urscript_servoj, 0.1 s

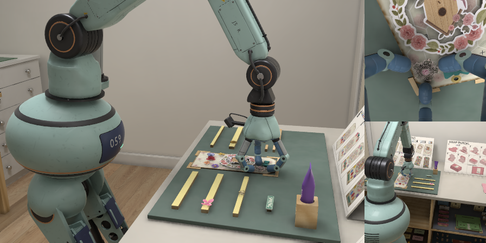R joints 3 46 99 1 29 -47, 502 -25 17, 0 0 -100, 73 69 0, 37, tips 0 -26 133, 23 13 133, -23 13 132. Torso joints 303. Base. Camera 588 -985 446, -28 91 -30, 96 28 -2
servoj([0.0474, 0.8051, 1.7329, 0.0112, 0.5002, -0.8155])
rq_move(189)
set_thumb([0.000, -0.026, 0.133])
set_index([0.023, 0.013, 0.133])
set_middle([-0.023, 0.013, 0.132])
set_torso([0.303])
set_base([0.000, 0.000, 0.0000])

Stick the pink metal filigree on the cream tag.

servoj([0.0474, 0.7965, 1.7352, 0.0110, 0.5066, -0.8153])
rq_move(188)
set_index([0.023, 0.013, 0.132])
